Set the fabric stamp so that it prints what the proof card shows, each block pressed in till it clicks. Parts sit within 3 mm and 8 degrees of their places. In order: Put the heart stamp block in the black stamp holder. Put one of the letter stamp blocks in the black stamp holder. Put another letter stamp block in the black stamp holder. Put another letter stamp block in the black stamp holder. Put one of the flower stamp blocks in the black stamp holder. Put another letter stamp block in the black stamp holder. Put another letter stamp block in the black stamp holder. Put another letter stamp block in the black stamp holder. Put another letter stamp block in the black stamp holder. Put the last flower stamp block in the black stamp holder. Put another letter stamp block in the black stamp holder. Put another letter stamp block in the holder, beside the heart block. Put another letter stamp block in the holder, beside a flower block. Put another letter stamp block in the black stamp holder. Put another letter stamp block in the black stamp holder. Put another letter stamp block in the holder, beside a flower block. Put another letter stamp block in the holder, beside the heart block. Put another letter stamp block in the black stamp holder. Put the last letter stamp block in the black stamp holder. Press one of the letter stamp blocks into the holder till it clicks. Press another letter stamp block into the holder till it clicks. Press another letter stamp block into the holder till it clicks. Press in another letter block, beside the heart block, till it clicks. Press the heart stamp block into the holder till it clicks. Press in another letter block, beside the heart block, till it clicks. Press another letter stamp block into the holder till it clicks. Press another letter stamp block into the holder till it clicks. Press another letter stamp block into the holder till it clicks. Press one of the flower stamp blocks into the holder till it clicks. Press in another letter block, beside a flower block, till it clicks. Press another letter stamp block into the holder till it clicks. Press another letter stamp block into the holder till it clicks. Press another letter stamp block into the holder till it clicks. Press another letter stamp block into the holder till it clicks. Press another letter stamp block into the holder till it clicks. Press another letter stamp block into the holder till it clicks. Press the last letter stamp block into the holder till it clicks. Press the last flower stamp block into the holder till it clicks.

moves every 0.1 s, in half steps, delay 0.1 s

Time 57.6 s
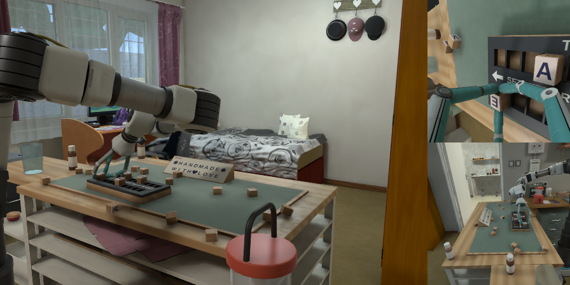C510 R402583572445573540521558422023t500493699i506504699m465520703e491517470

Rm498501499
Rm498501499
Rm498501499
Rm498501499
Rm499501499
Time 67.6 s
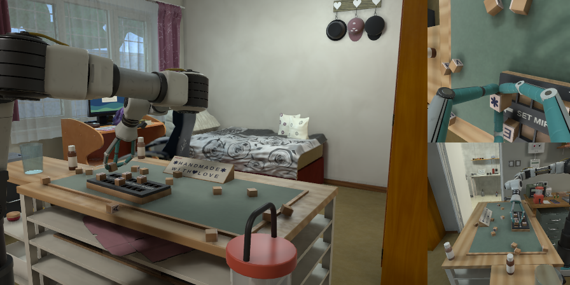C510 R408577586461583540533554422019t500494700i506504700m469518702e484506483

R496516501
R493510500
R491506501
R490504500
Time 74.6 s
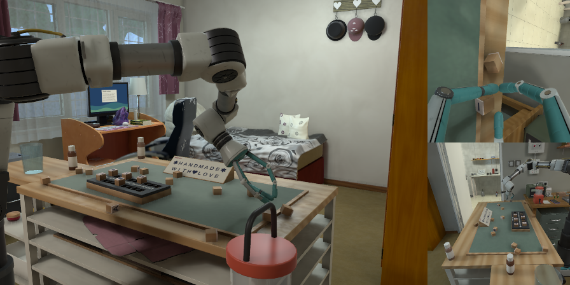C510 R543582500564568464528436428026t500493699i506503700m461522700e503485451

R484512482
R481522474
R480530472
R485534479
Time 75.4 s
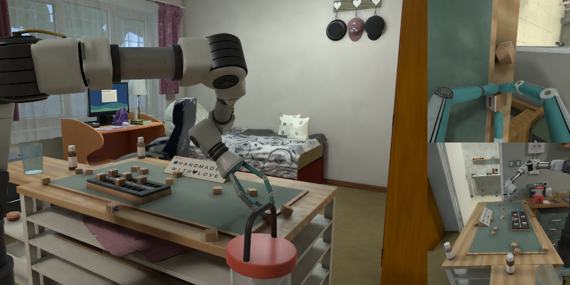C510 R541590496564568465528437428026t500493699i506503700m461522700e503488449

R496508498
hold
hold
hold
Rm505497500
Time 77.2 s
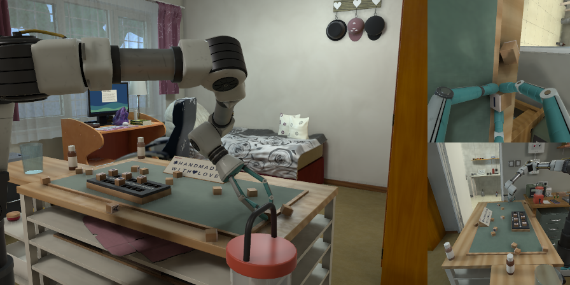C510 R540592496564568465528437428020t500493700i506503700m469518702e503489449

R497494500t500502500i498500499
R497480500t500502499i499500499
R494462502503500500500t500501499
R475442510506500505500
R450430519511502512500t500499500
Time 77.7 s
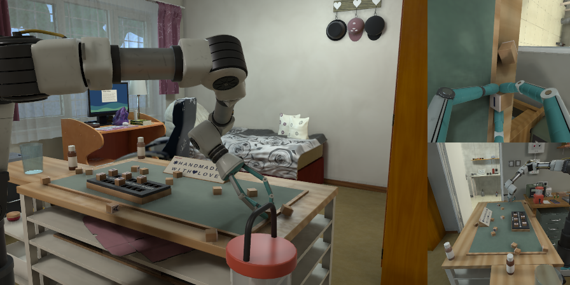C510 R540590496564568465528437428020t500494700i506504700m469518702e504488448

R418426534517502520500t500500499
R392430545523502528500t500500499i498499500e503464473
R376440554528500536500e503470470
R368450555532500541500t500501500i497500500
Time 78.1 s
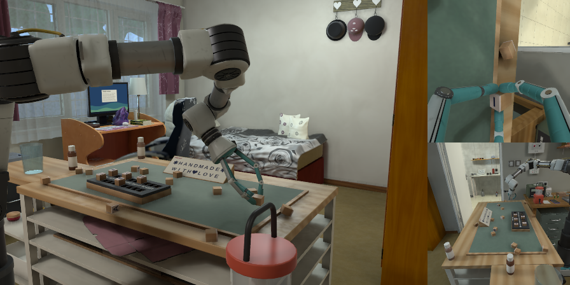C510 R530580500558576471533446423020t500493699i506503699m470518702e504483444

R367460558535502546500t500502501
R370468556537502548500
R375472555538502549500
R378476553538502549500
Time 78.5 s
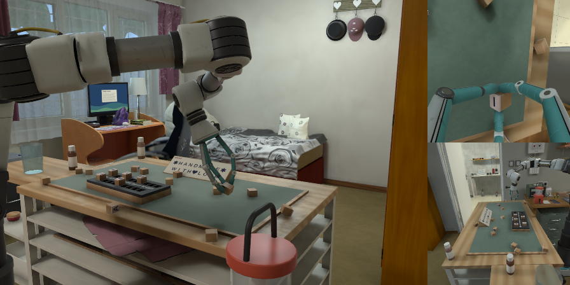C510 R509575510538591485542469415020t500493700i506503700m469518702e505480440

R380480552538502549500
R381484551538502549500e507524458
R380488552538502549500e507528458
R377492551538502549500e507532458
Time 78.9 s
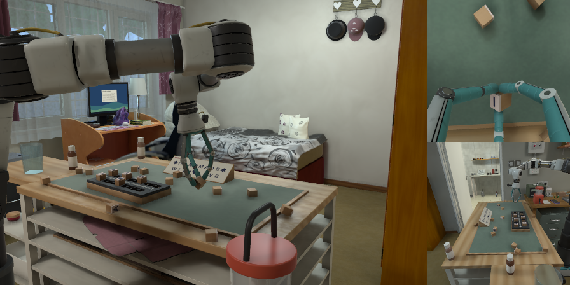C510 R489572519513599504546498411019t500494700i506503700m469518702e506483434

R372494555538502549500e505540469
R367496558538502549500e506546474
R363500559535502549500e502548489
R363502559531502544500e501544502
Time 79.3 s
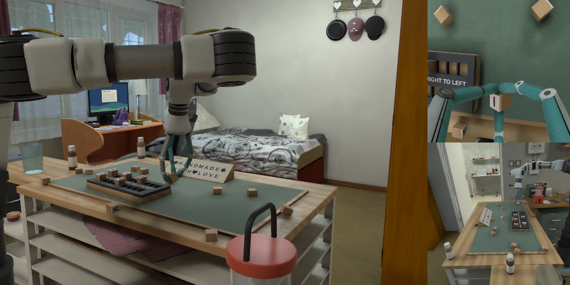C510 R468571529487596523542526413019t500494700i506503700m469518702e507488430

R370506556527502537500
R384508551521500529500
R412514538515500521500
R437518525509500513500
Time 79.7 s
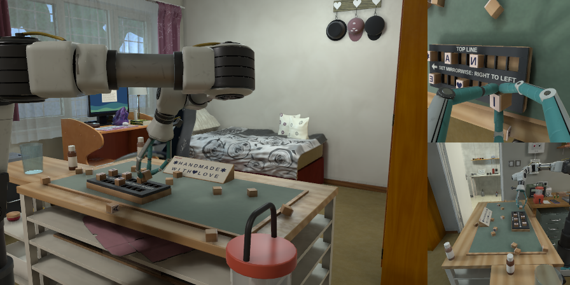C510 R446572539468587537533547418019t500494700i506503700m469518702e507494433

R465516513
R482510506
hold
hold
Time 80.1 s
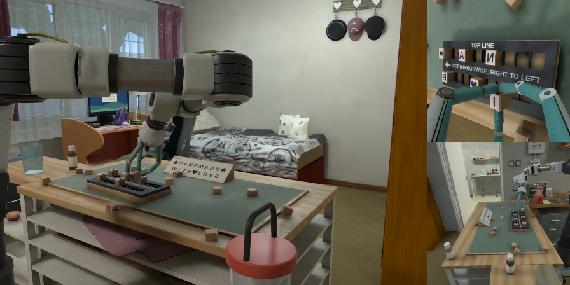C510 R439574542463584540530552420019t500494700i506503700m469518702e506497436

hold
hold
R496508498504496502500
R496518498508492504500
R499528498
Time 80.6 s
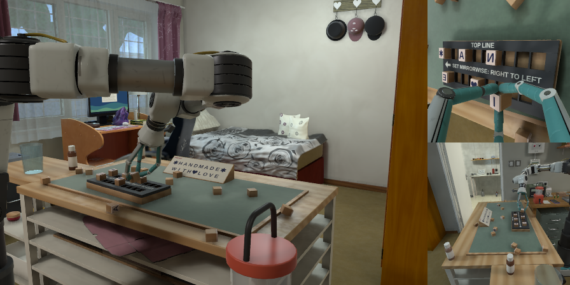C510 R438575542463583541530552420019t500494700i506503700m469518702e506498436

R499528498
R497524500
R496516501
R494510502
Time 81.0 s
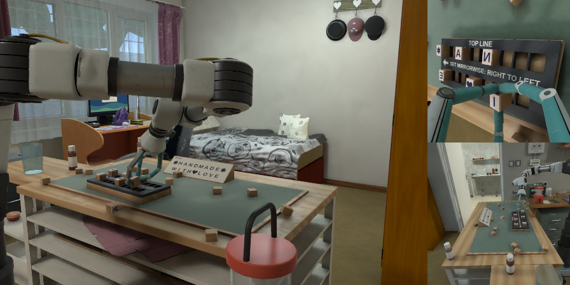C510 R439579542460581542532555423019t500494700i506503700m469518702e506501434

R493506500
R492504499
R490502497500500503500
R497506495499500513500
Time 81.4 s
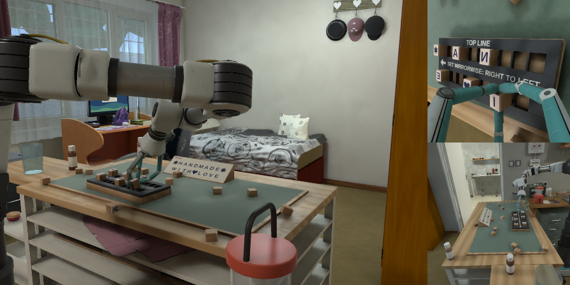C510 R438581542460581542532555423019t500494700i506503700m469518702e506502435

R503510498499500526500
R510518497501500539500
R515520497503500542500t500500499i499501499
R510516497504500534500t500499499
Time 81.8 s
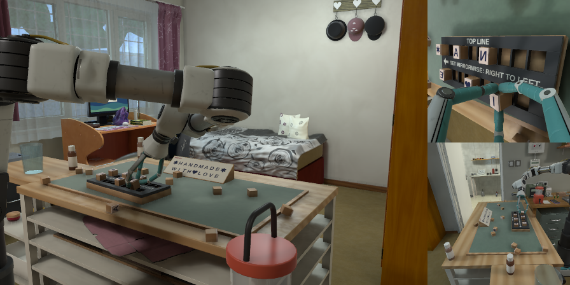C510 R438582542452577541526558423019t500493700i506503700m470518702e506506432

hold
R500502500t500501500
R497500500t500502500
Rt500504500
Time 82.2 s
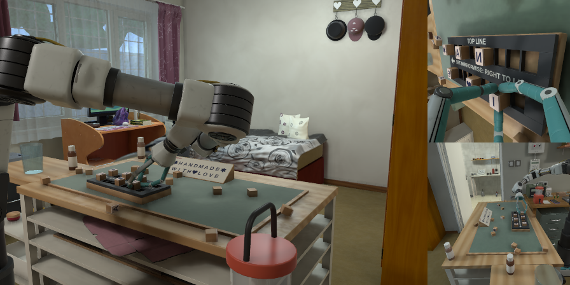C510 R439583542441569542518562424020t500492700i506503699m470517702e505513428

hold
Rt500501499m495503500
Rt500500499i498500500
Rt500499499m494502500
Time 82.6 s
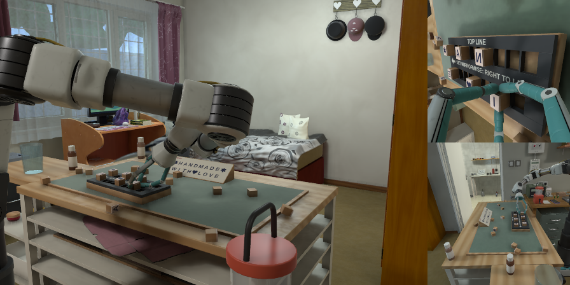C510 R439583542441568543517562424020t500494700i506503699m469518702e505513428

Ri498500500m495502500
Rt500501500i498500500m496502500
Rm498502500
hold
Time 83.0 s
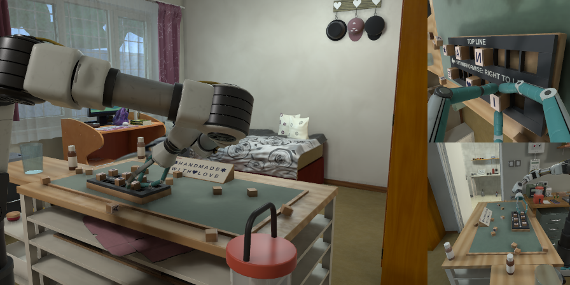C510 R439583542441568543517562424025t500493699i506503700m462521702e505513428

hold
Ri497500499
hold
hold
R498482501i498501499
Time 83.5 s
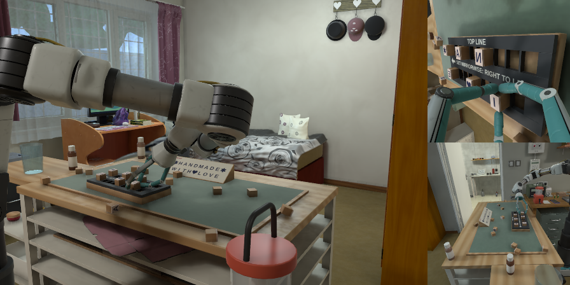C510 R439583542441568543517562424025t500493699i505503700m462522702e505513428

R502466499498500501500
R518456480490506507500i499501499
R535456453479516512500
R555466419462528522500i500499500m499501499
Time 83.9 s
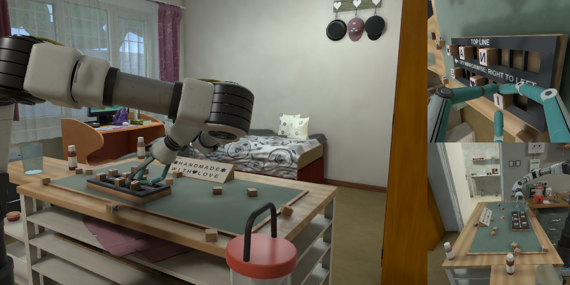C510 R440580542441568542516562423025t500494699i505504699m462522702e506512427

R574476393448540530500i501499501m498501499e503460404
R585486378432552536500
R588490373420560540500i500499500m499501499
R589494370410568542500
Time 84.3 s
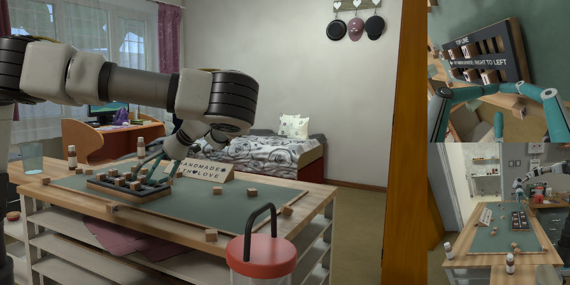C510 R450576527439570537494542410027t500494699i506504700m460523701e506506414

R590498372401574541500m500500499
R592500370396578540500
R592502370389580538500m501499499
R592502370387582534500
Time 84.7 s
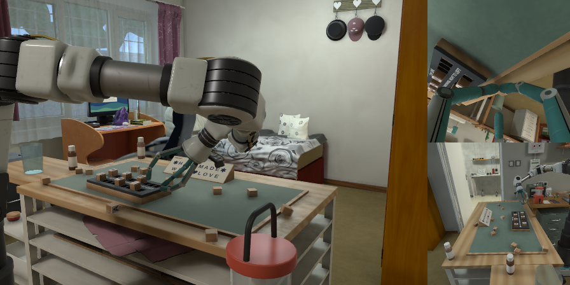C510 R465576507435572525454490412027t500494699i506504700m460523700e505502402

R590504372386582530500
R590508372389580523500
R589510370391576519500
R589514370397570515500e498494487
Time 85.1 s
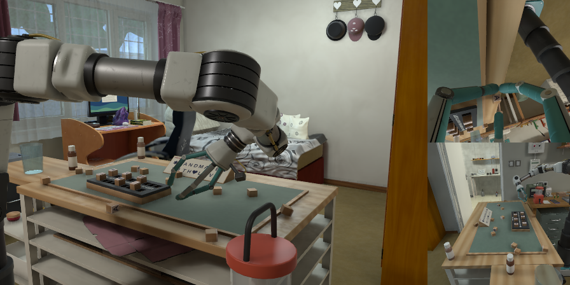C510 R480577486431571512431439461026t500494699i506504700m461522700e504500395

R588516373405562512500e496496491
R581522380420552508500e498496494
R572524394436542504500
R555524416454530501500
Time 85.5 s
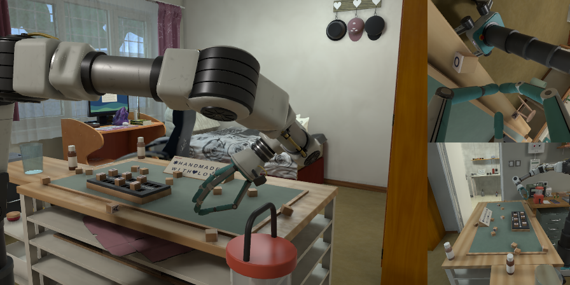C510 R494580466428569500432429521026t500494699i506504700m461522700e503499392

R539520438468518501500
R520512463
hold
hold
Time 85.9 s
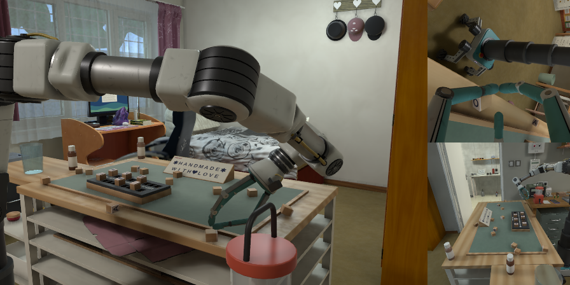C510 R502583454427568496438436545026t500494699i506504700m461522700e503499392

R499498498499500498500
R497498500
hold
R496498501
R497504510
R497512520500502500500
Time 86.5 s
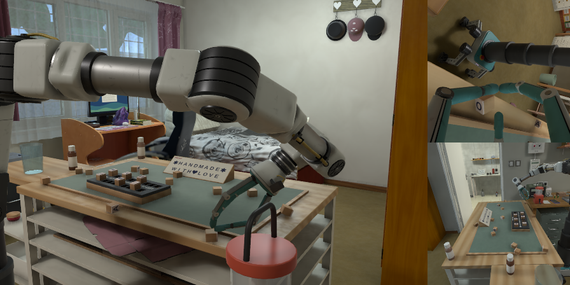C510 R502584453427568495437437546026t500494699i506504700m461522700e503499392

R497524527
R497532530
R495536521
R495536513
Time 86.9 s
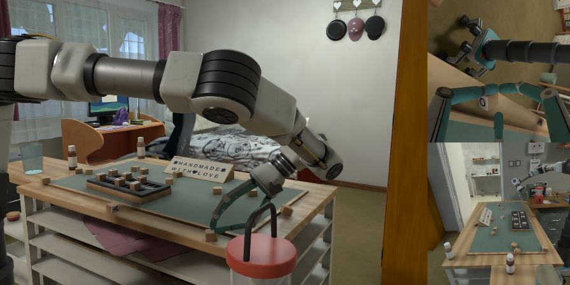C510 R503587457427568495438437546026t500494699i506504700m461522700e504501396

R496532505
R496524505
R497516502
hold
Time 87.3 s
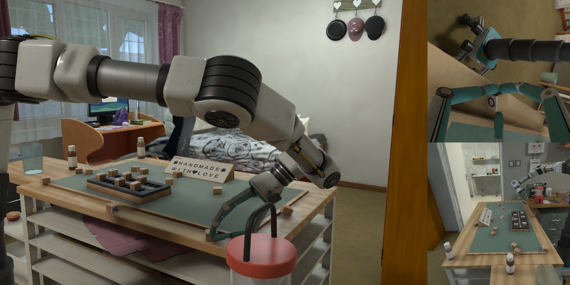C510 R502593459427568495438437546026t500494699i506504700m461522700e504503399

hold
hold
hold
Rm504498500
Rm502499501
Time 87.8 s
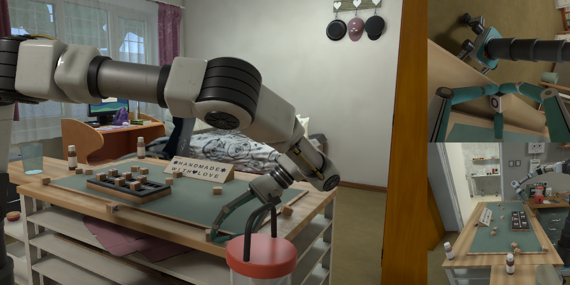C510 R502594459427568495438437546026t500494699i506504700m461522700e504503399

Rm502499501
Rm502499501
Rm502499501
Rm502499501
Rm502499501
Rm503498500
Rm504498500
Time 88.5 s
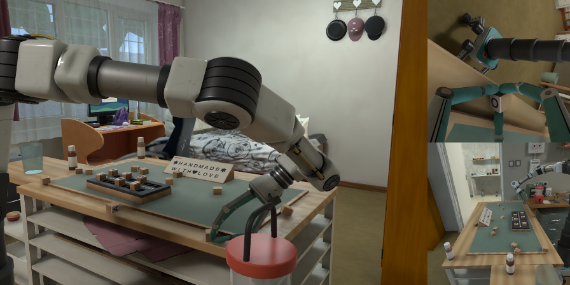C510 R502594459427568495438437546022t500494699i506504700m466520702e504503399

Rm504498500
Rm503498500
Rm503498500
hold
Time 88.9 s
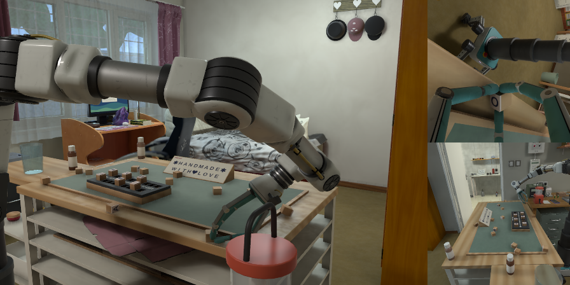C510 R502594459427568495438437546020t500493699i506503700m469518702e504503399

Rm503498500
R496494501
R496480501i498499499
R492464503502498499500t500501500
R480444517510492497500i497499500
R462430537519486496500
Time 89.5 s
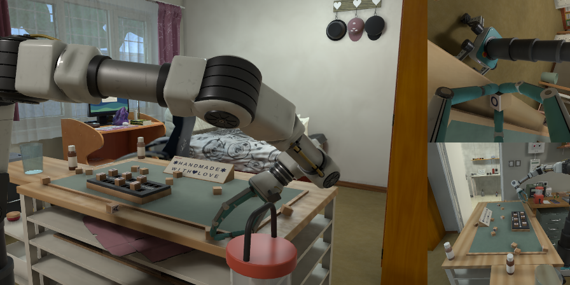C510 R502591459427568495438437546020t500493700i506503699m469518702e504502399

R438428564533478494500
R420432587541470493500
R406442602552462490500i500500499
R399450609561454489500i501501500e505490514
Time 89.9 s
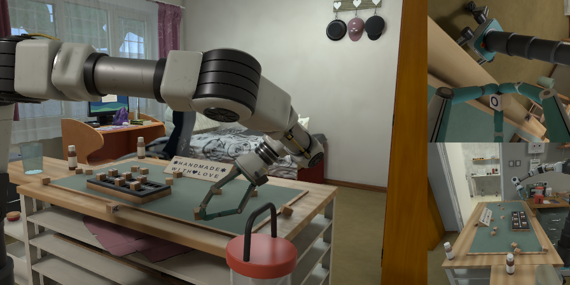C510 R494581469430571499431433527020t500493700i506503700m469518702e504500395

R396458612566450485500t500501500i501502500e507490520
R394464613570444484500t500501499i500501499
R392470614572440480500
R392474614575438478500
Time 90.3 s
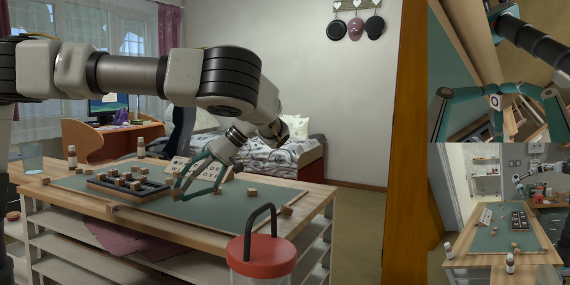C510 R478575487435576505425436483020t500494699i507504699m469518702e505498398

R391478615577434474500
R389480614578432471500
R389482614576430468500e511500566
R391484615574428466500
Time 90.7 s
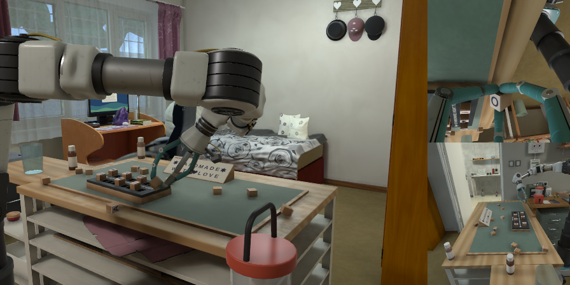C510 R462573505442580515433463436020t500494699i507504699m469518702e506499406

R391486615572428463500
R391488615569428463500
R389490614565430461500
R391492615562432460500
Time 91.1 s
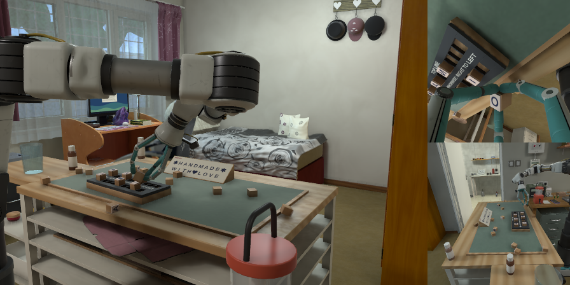C510 R446571524449583525461504408020t500494699i507504699m469518702e507499420

R391494615557436459500e489502621
R391496615554438462500e482496626
R391498615548444463500
R394500613542448465500
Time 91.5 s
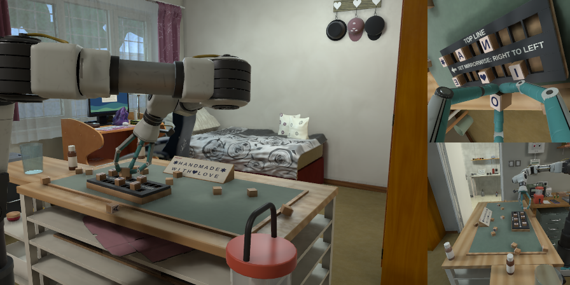C510 R430571542457583534499537407020t500494699i507504699m469518702e506499439

R401502605533458471500
R412506593527466476500
R432514571519478482500
R454518545512486489500
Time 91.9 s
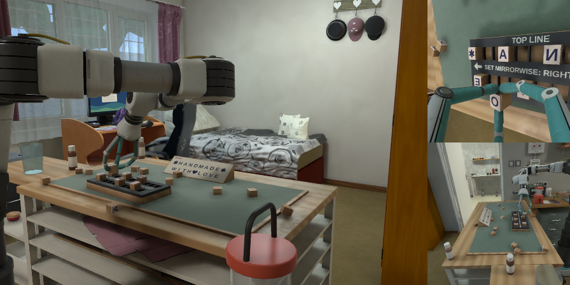C510 R415572559461583539526551418020t500494699i507504699m469518702e499499460

R475516523
R489508508503498498500
hold
hold
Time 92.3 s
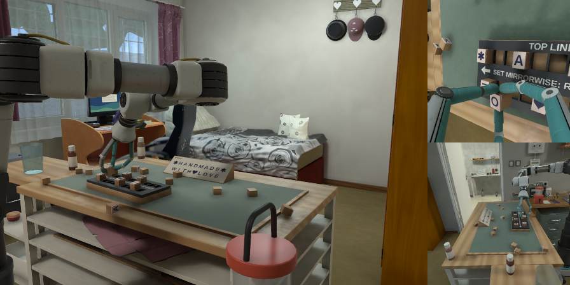C510 R412574563462583541532553421020t500494699i507504699m469518702e496500467

hold
R496510501498498501500
R497520502497496502500
R498528501
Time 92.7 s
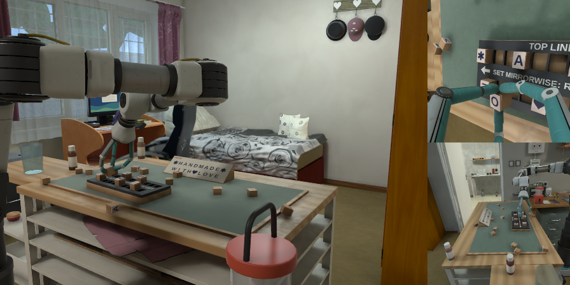C510 R411575563462583540532553421020t500494699i507504699m469518702e496500467

R500528500
R500522500500498500500
R497516500
R494510502e500502500
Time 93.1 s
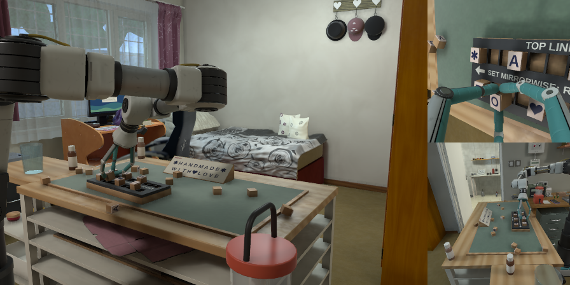C510 R412579563460583539533552421020t500494699i507504699m469518702e495503468

R491506501
R490504500
R490502497498500501500
R497506495499500513500
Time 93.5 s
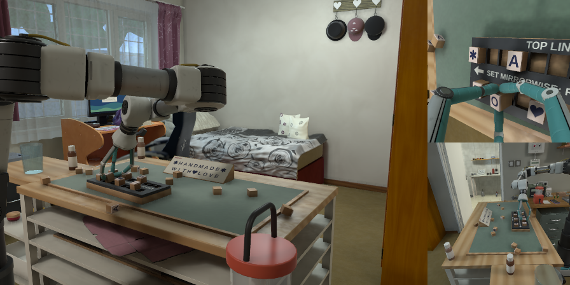C510 R411581564460583539533552422020t500494699i507504699m469518702e495503468

R505510497499500526500
R512518496500500537500
R515520497503500542500
R512518496504500534500
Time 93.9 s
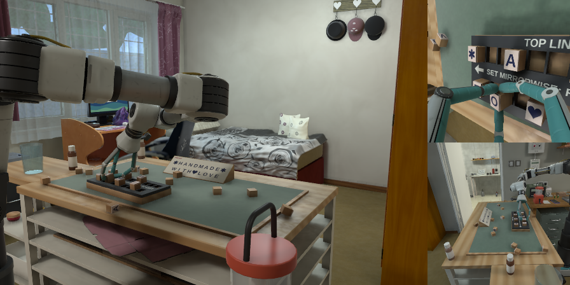C510 R411582563450578538526555421020t500493699i507503699m470518702e496509464

Rt500501501i497500501
R500504500t500502501
R496500501
Ri497501500
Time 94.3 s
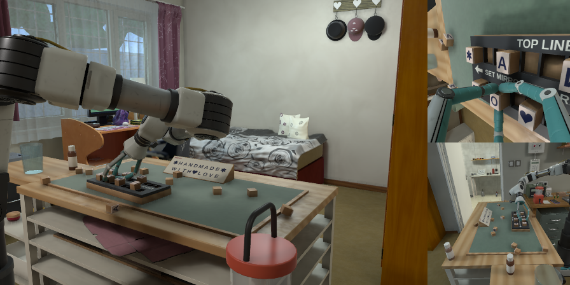C510 R412583563441571539519559422019t500493700i506503700m470518702e497518458

Rt500501499i496501499
Rt500500499i497501499m495503500
Rt500498500i498501499
Rt500499499m494503500
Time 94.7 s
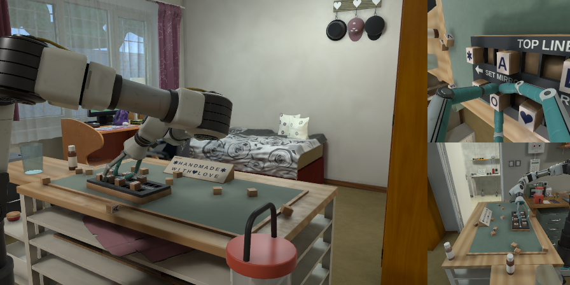C510 R412583563441571539519560422021t500493700i505504700m467519702e497518458

Rt500500499i500501499m496502500
Rm498501500
Rt500501500
Ri500499500m501500500
Ri499499500
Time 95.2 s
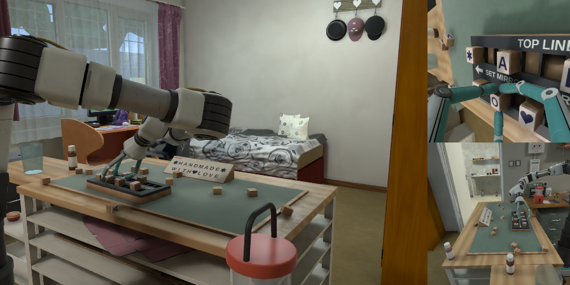C510 R412583563441571539519560422025t500493699i506504699m463521702e497518458

Ri498498500
hold
Ri498499500
Rt500501500i498500500
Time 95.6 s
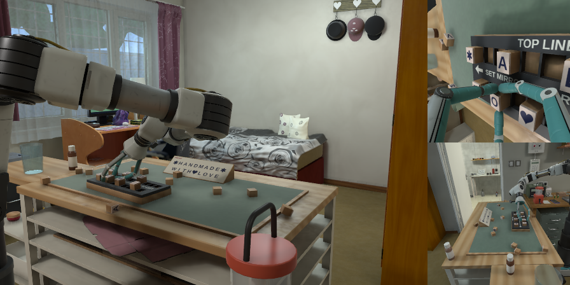C510 R412583563441571539519560422024t500493699i506503699m464521702e497518458

hold
Ri498501500
hold
R497496500i498501500
R498484501
R500470500
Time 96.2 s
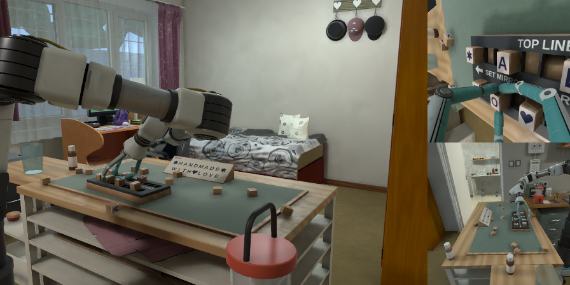C510 R412583563441571539519560422024t500493699i505504700m464521702e497518458

R506452488i499500499
R512440469500502500500i500499499
R527442434502504499500m499500499
R538456402503504500500m498501499
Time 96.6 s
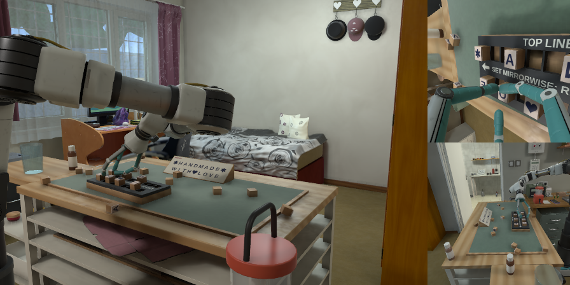C510 R414576561441571540519560422024t500493699i505504699m464521702e498515456

R549476379503506500500i500499500
R553494368503506500500m498501499e533484343
R552510367503506500500e522488339
R550526371503506500500e511494340
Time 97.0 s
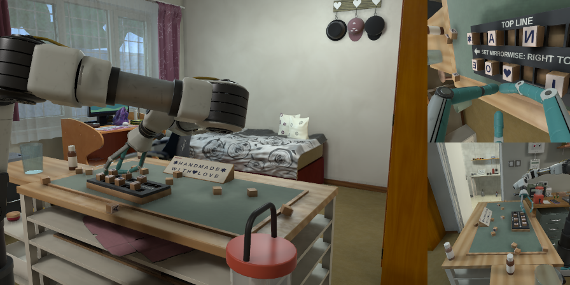C510 R422573544443570543516561423026t500493699i506504699m461522701e504512438

R544540383503504500500m500500499e501498354
R537548400503504500500
R526550427
R517544451
